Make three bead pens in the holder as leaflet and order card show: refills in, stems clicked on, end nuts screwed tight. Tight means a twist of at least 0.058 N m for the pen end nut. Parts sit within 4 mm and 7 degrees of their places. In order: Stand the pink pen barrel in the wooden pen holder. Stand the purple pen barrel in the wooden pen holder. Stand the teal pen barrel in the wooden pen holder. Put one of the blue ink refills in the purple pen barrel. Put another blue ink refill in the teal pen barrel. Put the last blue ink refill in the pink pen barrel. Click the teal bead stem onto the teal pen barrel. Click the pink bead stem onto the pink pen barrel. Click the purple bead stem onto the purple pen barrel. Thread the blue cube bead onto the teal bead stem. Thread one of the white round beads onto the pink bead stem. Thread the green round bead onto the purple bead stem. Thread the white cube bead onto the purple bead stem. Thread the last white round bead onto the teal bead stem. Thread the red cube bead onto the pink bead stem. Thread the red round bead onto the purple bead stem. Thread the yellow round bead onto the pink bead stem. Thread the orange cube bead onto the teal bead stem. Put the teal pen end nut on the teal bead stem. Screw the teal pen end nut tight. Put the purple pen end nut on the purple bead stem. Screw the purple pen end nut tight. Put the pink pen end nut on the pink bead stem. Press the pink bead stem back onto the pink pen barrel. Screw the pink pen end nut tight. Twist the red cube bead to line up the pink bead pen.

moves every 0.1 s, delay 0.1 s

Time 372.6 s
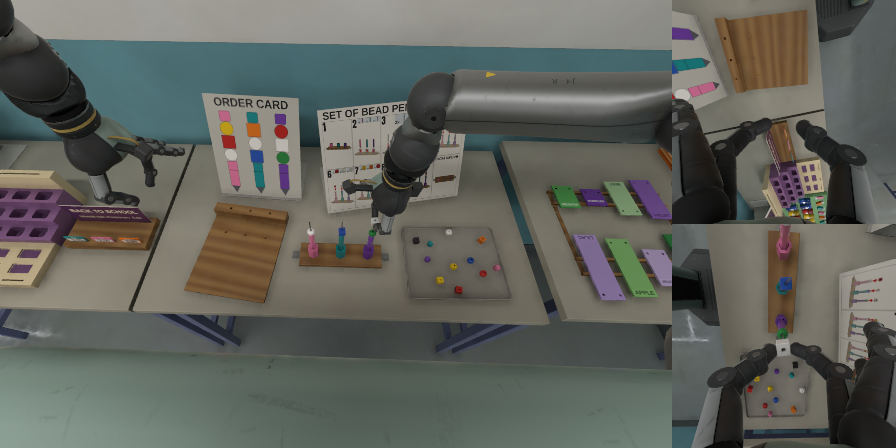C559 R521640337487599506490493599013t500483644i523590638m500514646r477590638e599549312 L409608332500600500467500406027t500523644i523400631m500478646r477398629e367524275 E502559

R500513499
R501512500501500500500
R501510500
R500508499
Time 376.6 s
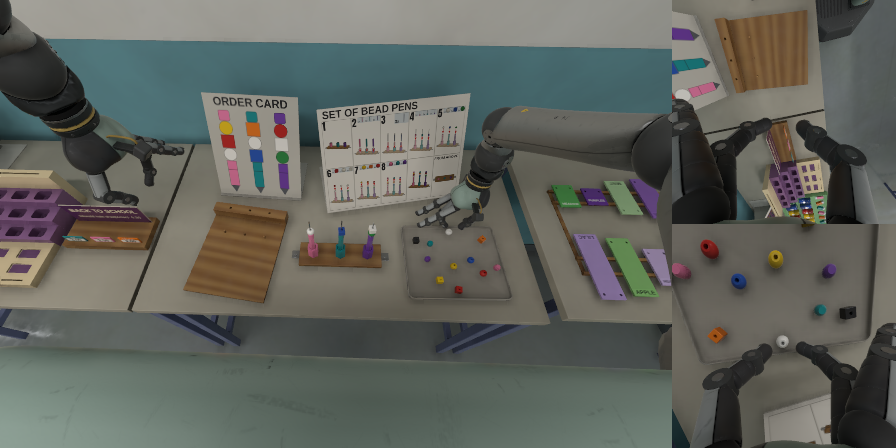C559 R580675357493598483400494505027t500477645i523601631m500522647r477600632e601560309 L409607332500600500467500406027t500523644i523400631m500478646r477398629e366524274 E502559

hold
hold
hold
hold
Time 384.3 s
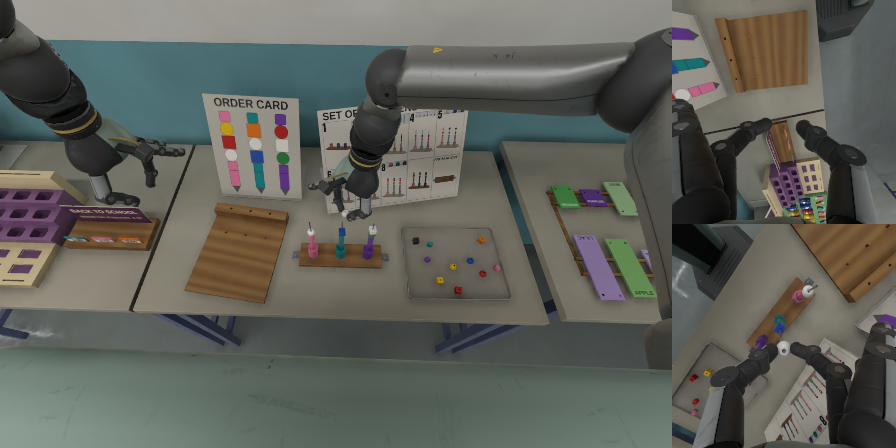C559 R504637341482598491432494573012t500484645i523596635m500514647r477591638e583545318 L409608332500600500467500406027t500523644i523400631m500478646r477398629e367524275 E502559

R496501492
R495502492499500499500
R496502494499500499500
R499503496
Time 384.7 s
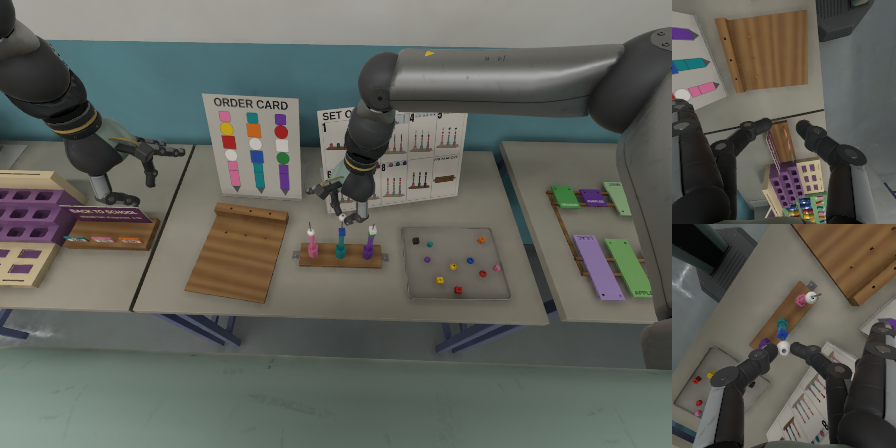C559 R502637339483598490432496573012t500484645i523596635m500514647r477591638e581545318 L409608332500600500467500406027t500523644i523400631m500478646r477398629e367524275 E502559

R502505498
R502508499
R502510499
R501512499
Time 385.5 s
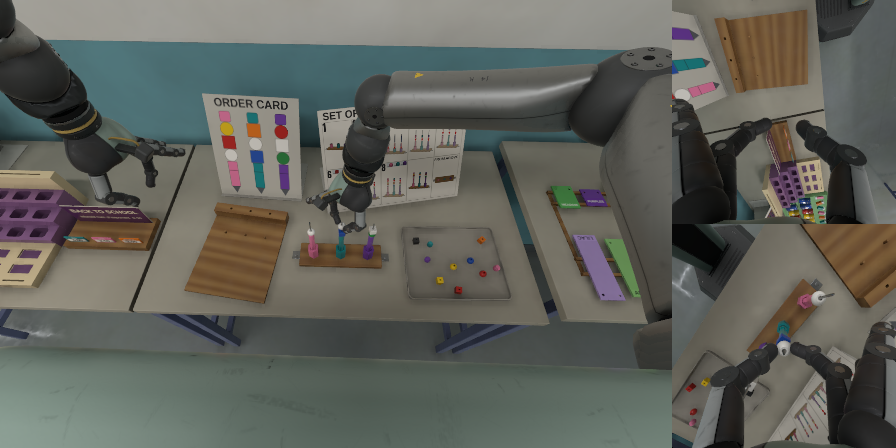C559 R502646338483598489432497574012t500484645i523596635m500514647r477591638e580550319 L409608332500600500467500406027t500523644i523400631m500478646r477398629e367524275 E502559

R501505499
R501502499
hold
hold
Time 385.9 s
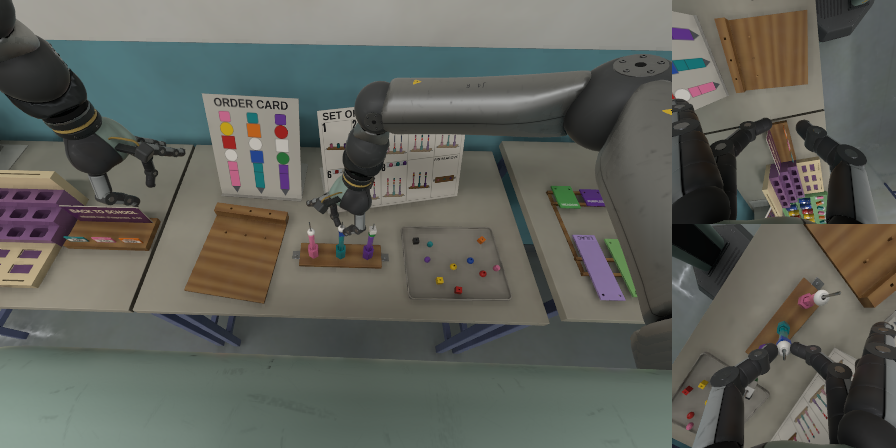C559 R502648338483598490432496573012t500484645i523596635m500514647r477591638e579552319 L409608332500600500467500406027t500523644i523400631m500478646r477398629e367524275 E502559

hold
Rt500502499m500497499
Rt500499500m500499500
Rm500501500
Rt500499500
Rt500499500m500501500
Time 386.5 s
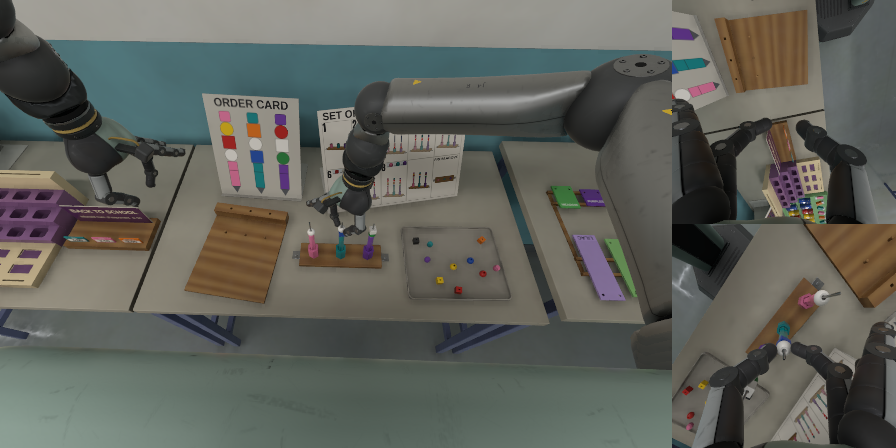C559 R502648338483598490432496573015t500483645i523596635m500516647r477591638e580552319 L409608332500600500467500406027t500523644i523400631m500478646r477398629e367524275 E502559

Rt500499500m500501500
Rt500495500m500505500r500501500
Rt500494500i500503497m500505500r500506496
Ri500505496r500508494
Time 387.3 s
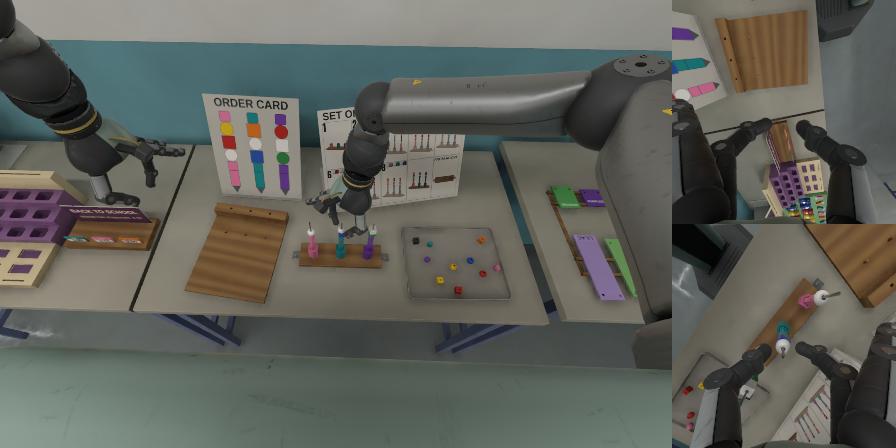C559 R502648338483598490432496573026t500477645i523600632m500521647r477600632e580552319 L409608332500600500467500406027t500523644i523400631m500478646r477398629e367524275 E502559

R500490499r500503497
R501480498r500502498e501486500
R503470498500499501500
R515472493502496502500
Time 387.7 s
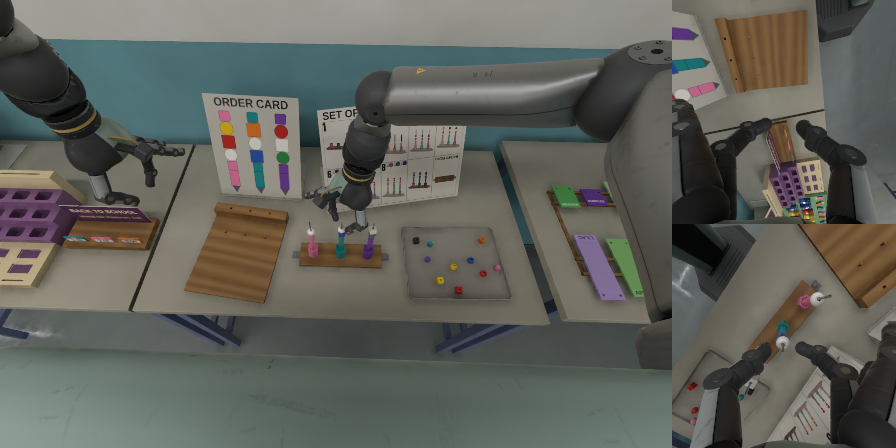C559 R502642338483598490432496573027t500477645i523602629m500521647r477599633e580548318 L409608332500600500467500406027t500523644i523400631m500478646r477398629e367524274 E502559

R536483485505492504500
R551494479507490506500r500503498
R556502476508490507500e564500467
R555509475507490506500r500504496
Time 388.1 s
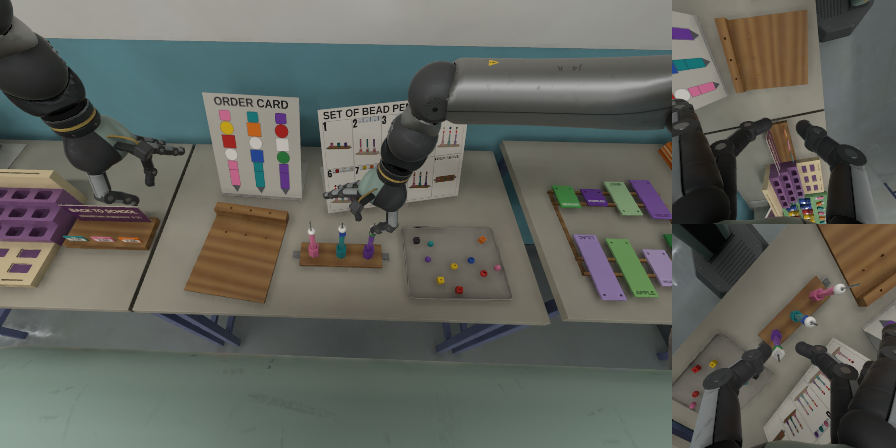C559 R516635333479598495425487566027t500477645i523602629m500521647r477598633e599544312 L410608332500600500467500406027t500523644i523400631m500478646r477398629e367524274 E502559

R553514476506489504500r500503497
R550518477505489502500
R550522479503489500500
R549525481500488497500
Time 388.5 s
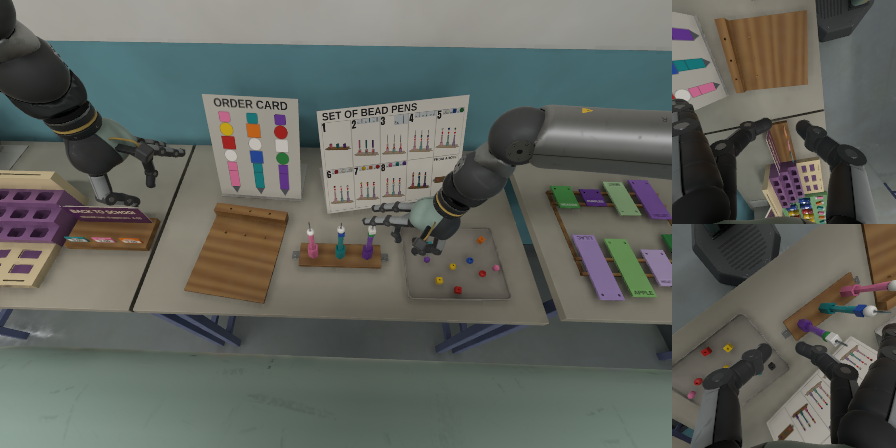C559 R538642324473596500417476551027t500477645i523602629m500521647r477602629e622548294 L409609332500600500467500406027t500523644i523400631m500478646r477398629e366524275 E502559

R549528483498488495500
R547529486497489494500e509504488
R545531488496489494500e504505495
R541531491495490494500e500506499
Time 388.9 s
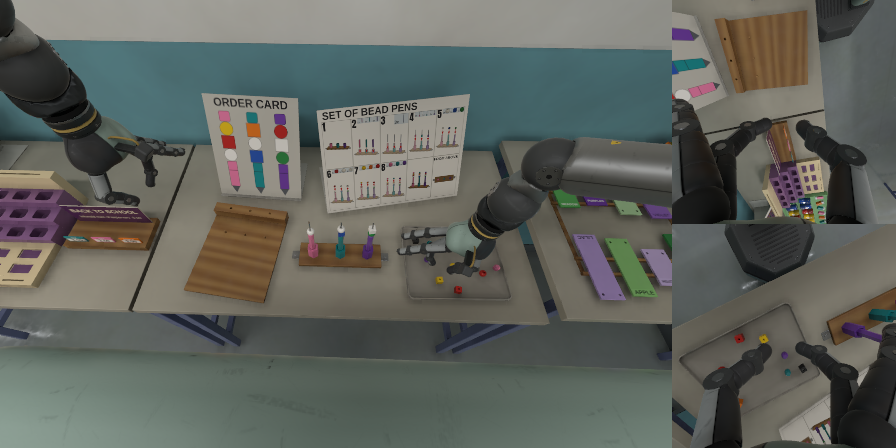C559 R559654317479598494408483536027t500477645i523602629m500521647r477602629e631551284 L409608332500600500467500406027t500523644i523400631m500478646r477398629e366524275 E502559

R535530492496492494500
R527530494497494495500
R519529497498495497500
R511524498499496498500
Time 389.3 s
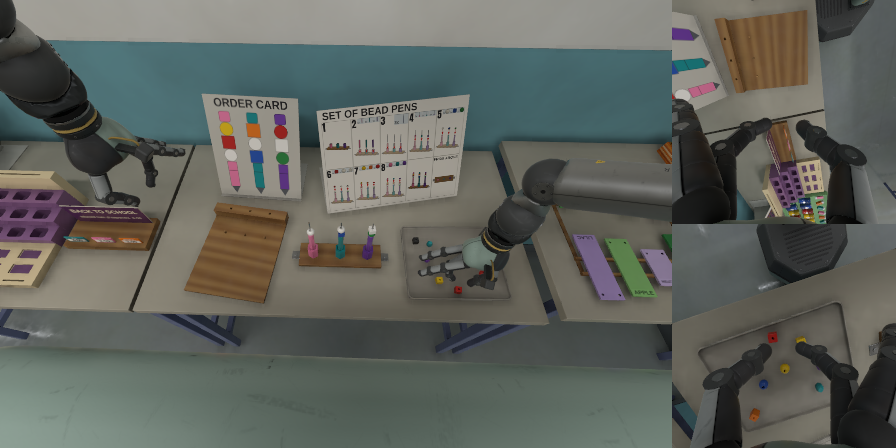C559 R576669314489598485403493524027t500477645i523602629m500521647r477602629e630555284 L409608332500600500467500406027t500523644i523400631m500478646r477398629e366524275 E502559

R505520498
R502513499
R501506499
hold
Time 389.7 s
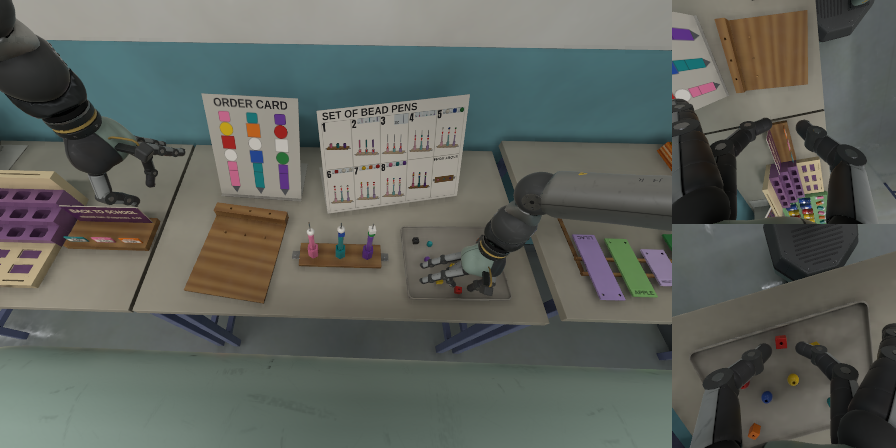C559 R578677314490598484402494521027t500477645i523602629m500521647r477602629e628559286 L409608332500600500467500406027t500523644i523400631m500478646r477398629e366524275 E502559

hold
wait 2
R499499499
hold
hold
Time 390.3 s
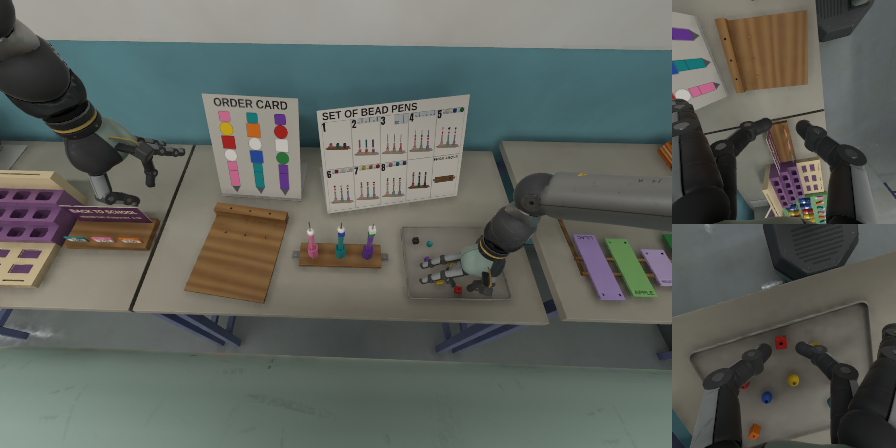C559 R578677314491598485403494521027t500477645i523602629m500521647r477602629e628559286 L409608332500600500467500406027t500523644i523400631m500478646r477398629e366524275 E502559

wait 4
R501505500
R502510500500499500500
R502512500
R501511500
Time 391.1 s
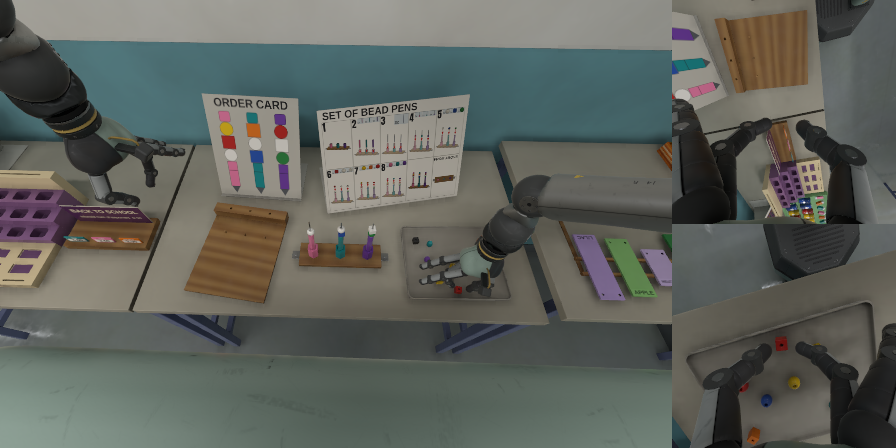C559 R578680314491598484402494521027t500477645i523602629m500521647r477602629e628560287 L409608332500600500467500406027t500523644i523400631m500478646r477398629e366524275 E502559

R501510499
R500507499
hold
R500501499
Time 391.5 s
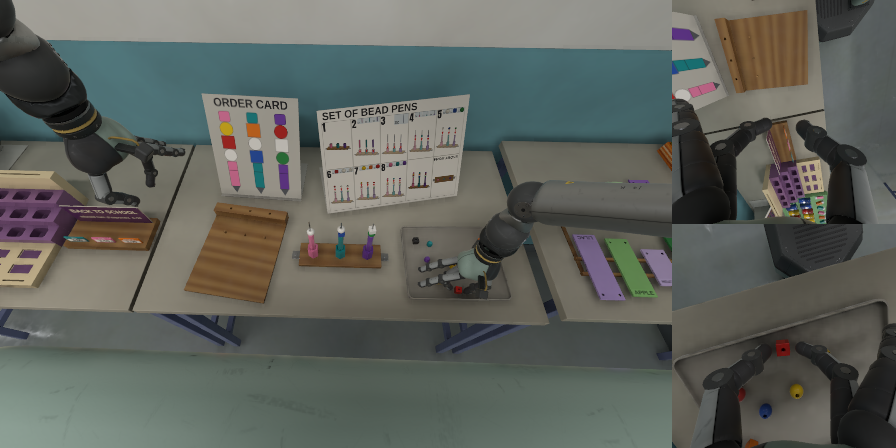C559 R578684314491598484402494521027t500477645i523602629m500521647r477602629e626563288 L409608332500600500467500406027t500523644i523400631m500478646r477398629e366524275 E502559

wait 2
Rt500504500m500495500
Rt500508500m500494500
Rt500505500m500494500
Rt500506500m500494500
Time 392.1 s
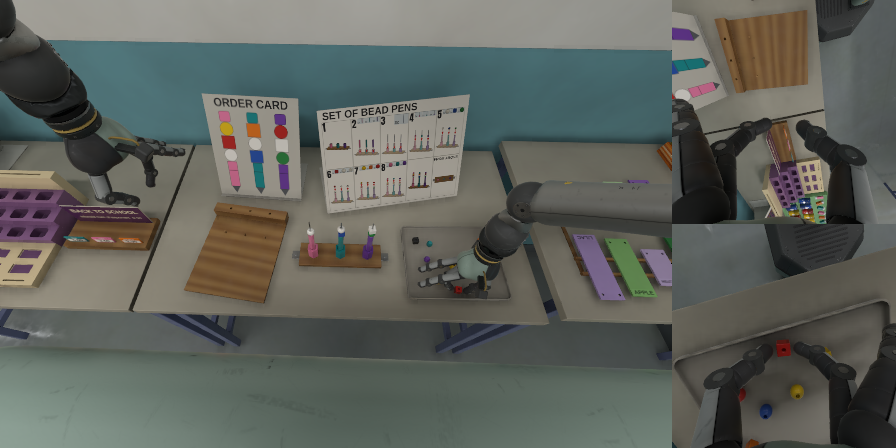C559 R578684314491598484402494521021t500479645i523602629m500518647r477602629e626563288 L409608332500600500467500406027t500523644i523400631m500478646r477398629e367524275 E502559

Rt500505500m500495500
Rt500503500m500498499
Rt500503498i500498502m500494497r500498502
Ri500496504r500495504
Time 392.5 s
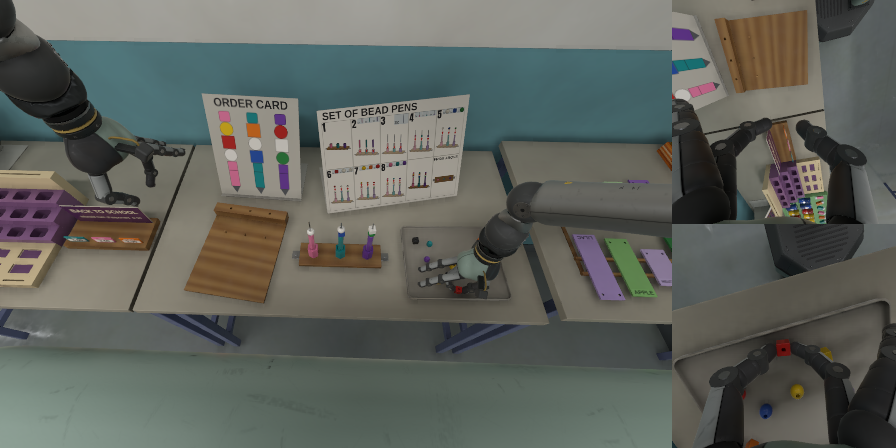C559 R578684314491598484402494521013t500483645i523602629m500514648r477602629e626563288 L409608332500600500467500406027t500523644i523400631m500478646r477398629e367524275 E502559

Rt500504499i500495504m500493498r500494505
Rt500504499i500494505r500494505
R499493499r500494504
R498482499i500495504r500495504e502489501
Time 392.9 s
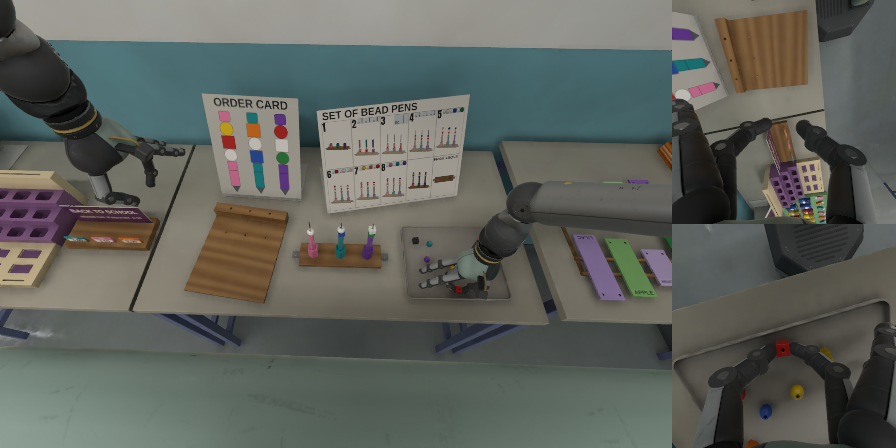C559 R578684314491598484402494521012t500483645i523597634m500513647r477597634e626563288 L409608332500600500467500406027t500523644i523400631m500478646r477398629e367524275 E502559

R489473501499499502500
R471468503498498505500
R458467504498497508500
R452468504498497509500
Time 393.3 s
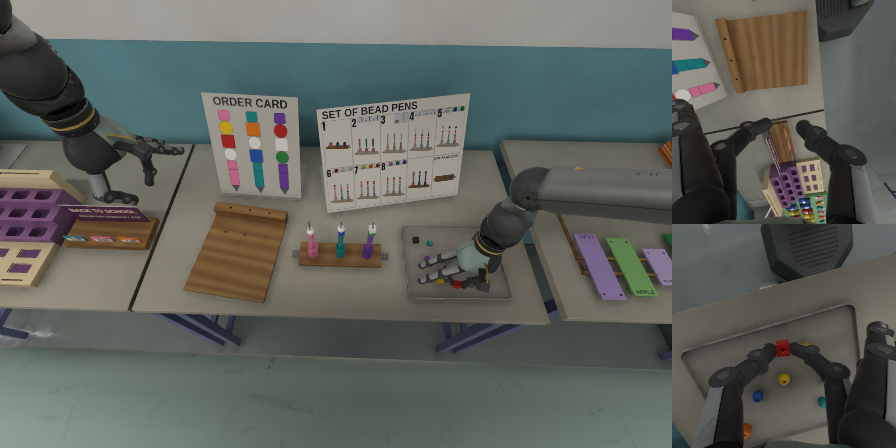C559 R572673315488598483402491519012t500483645i523593637m500513647r477592637e627557288 L409607332500600500467500406027t500523644i523400631m500478646r477398629e366524275 E502559

R451469505498497508500e486492517
R450469506498497508500e483490519
R449468507498497508500
R450470506499497506500
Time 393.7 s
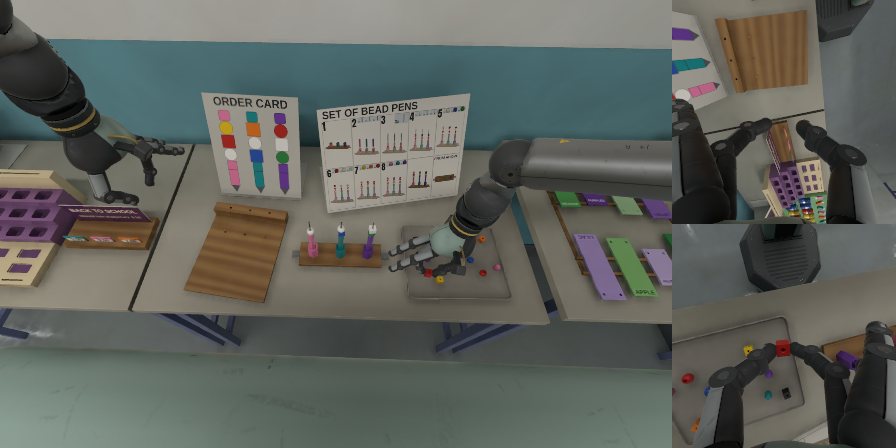C559 R551659317477595479403479515012t500483645i523592638m500513647r477592638e622554295 L409608332500600500467500406027t500523644i523400631m500478646r477398629e367524275 E502559

R448471508500496505500
R448472510500496503500
R448473513501495500500e458487529
R447474515502494498500e451485531
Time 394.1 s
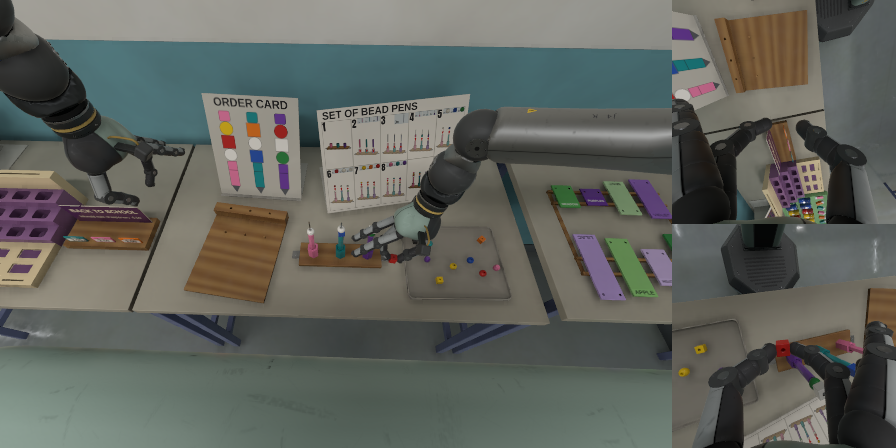C559 R531649320471593477404473510012t500483645i523592638m500513647r477592638e611551304 L409608332500600500467500406027t500523644i523400631m500478646r477398629e367524275 E502559

R448477518503495496500e445484528
R447479521503494494500
R449482524504494493500
R453486525504494492500
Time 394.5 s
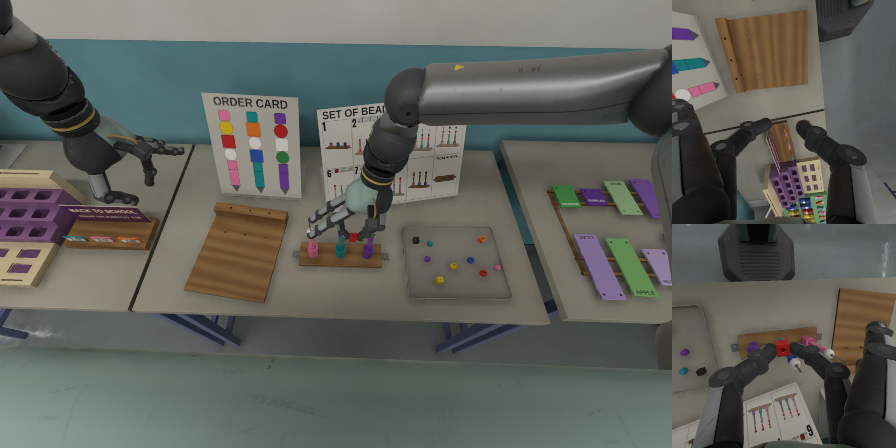C559 R508638327478595478403478502012t500483645i523592638m500513647r477592638e586543317 L409608332500600500467500406027t500523644i523400631m500478646r477398629e367524274 E502559

R458490525504494492500
R465494523503495493500
R475500517502496495500
R485506511502497497500
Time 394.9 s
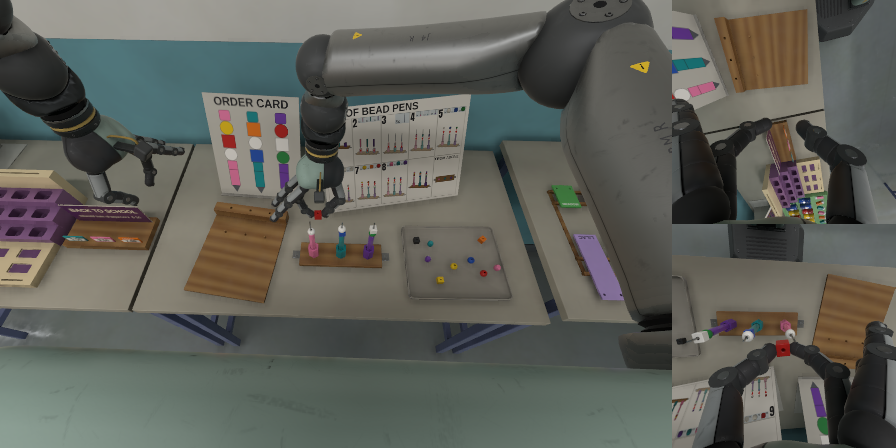C559 R489633337492598481401490492012t500483645i523592638m500513647r477592638e557538320 L409608332500600500467500406027t500523644i523400631m500478646r477398629e367524274 E502559

R494507506
R499504502501500499500
R501501499501500500500
R501499498
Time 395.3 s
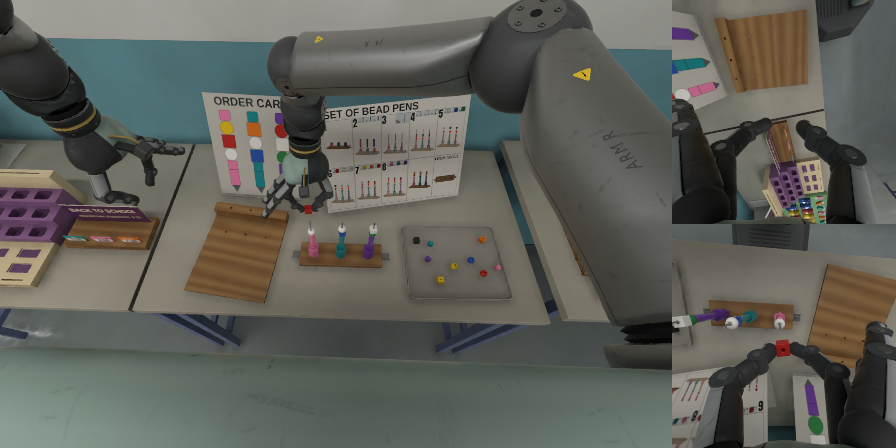C559 R482635343497598483401495488012t500483645i523592638m500513647r477592638e547539319 L410608332500600500467500406027t500523644i523400631m500478646r477398629e367524275 E502559

hold
hold
hold
hold
hold
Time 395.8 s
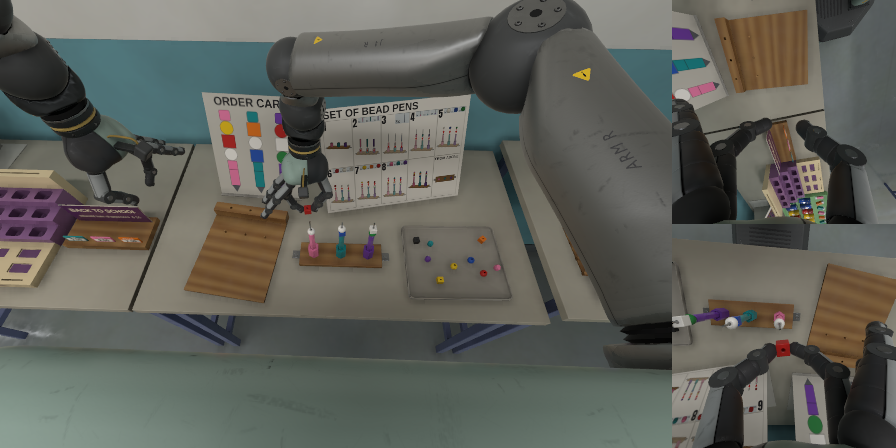C559 R482635342497599483401495488012t500483645i523592638m500513647r477592638e547539319 L410608332500600500467500406027t500523644i523400631m500478646r477398629e367524274 E502559

hold
hold
R502500498
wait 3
R503501493
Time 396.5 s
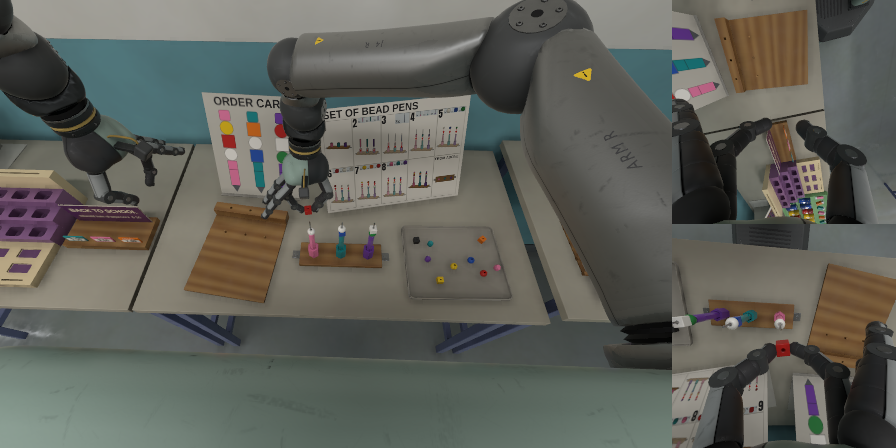C559 R483636342497599483401494488012t500483645i523592638m500513647r477592638e547539320 L410608332500600500467500406027t500523644i523400631m500478646r477398629e367524275 E502559

R504502487499500501500
R504503487
R503503490
R502503494e499500500
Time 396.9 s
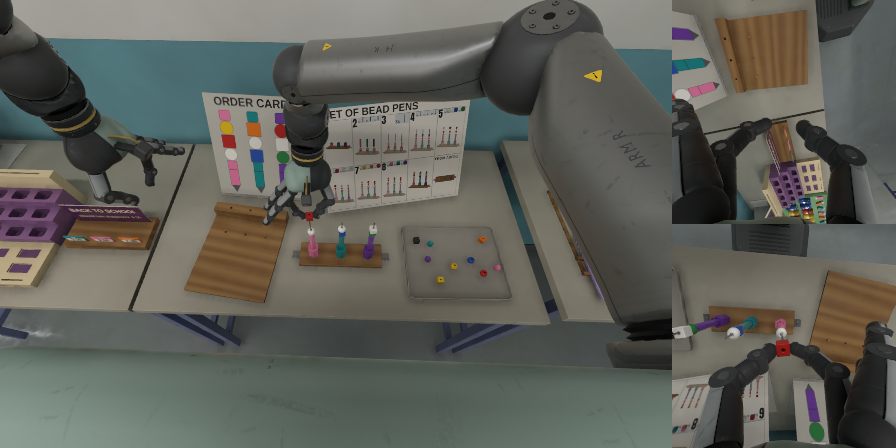C559 R483637338496598482401493488012t500483645i523592638m500513647r477592638e551540320 L410608332500600500467500406027t500523644i523400631m500478646r477398629e367524275 E502559

R502504499
R501508500
R501511499
R502512499
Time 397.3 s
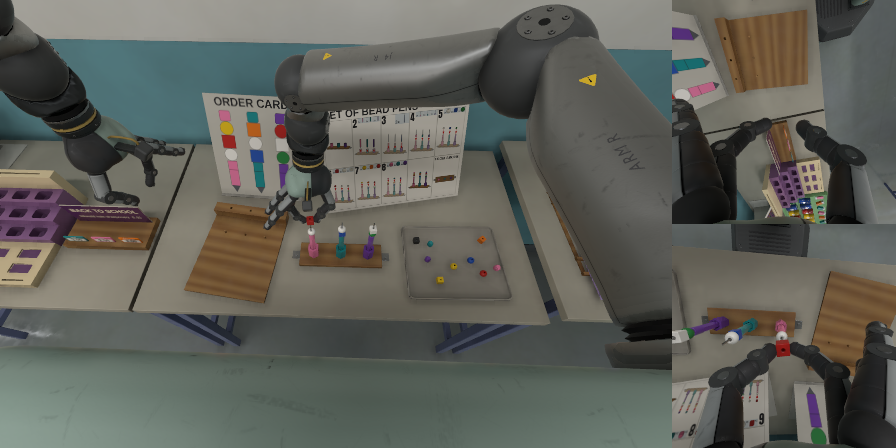C559 R484640338496598482401494488012t500483645i523592638m500513647r477592638e551542320 L410608332500600500467500406027t500523644i523400631m500478646r477398629e367524275 E502559

R502513499
R502512499
R501509500
R501507500
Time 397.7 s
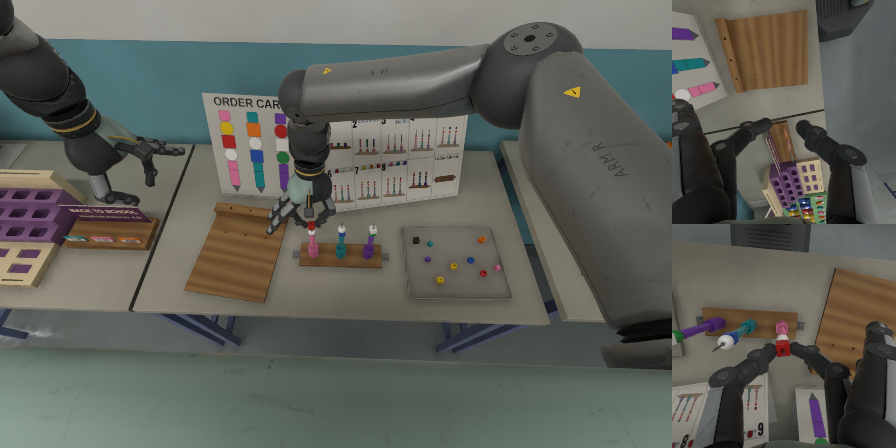C559 R484646338496598482401493488012t500483645i523592638m500513647r477592638e550545320 L410608332500600500467500406027t500523644i523400631m500478646r477398629e367524275 E502559

R501506499
hold
hold
hold
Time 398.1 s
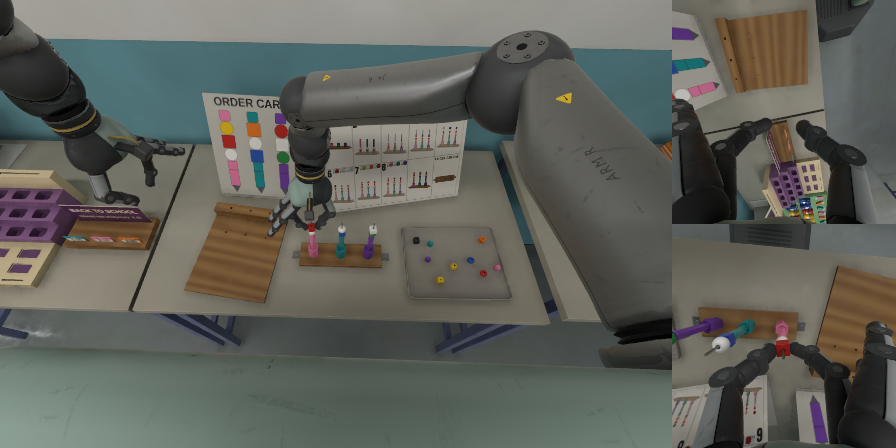C559 R484648338496598482401493488012t500483645i523592638m500513647r477592638e549547320 L410608332500600500467500406027t500523644i523400631m500478646r477398629e367524275 E502559

hold
Rt500503499m500495498
Rt500501500m500498500
Rt500499500m500501500
hold
Rt500499500m500501500
